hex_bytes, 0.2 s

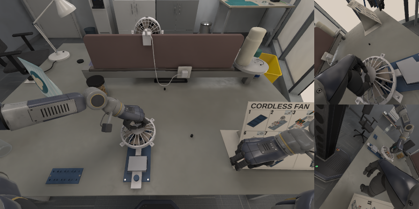R 300 490 155, 0 100 0, -100 0 0, 30, tips 15 24 124, 24 69 125, 6 69 125, -10 40 66, -21 39 60. L -87 520 326, 2 100 0, -97 2 -24, 0, tips 18 -35 106, 18 -57 108, 6 -44 67, -10 -42 60, -21 -40 54. Base. Head 0 48. Camera 622, 0 74 67, 100 0 0

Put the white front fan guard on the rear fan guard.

800800800800800800AE9800800800800800800800800800800800800800800800800800800800800800EDE8048308067FA7C980180080080C80180780C800800800800800800800800
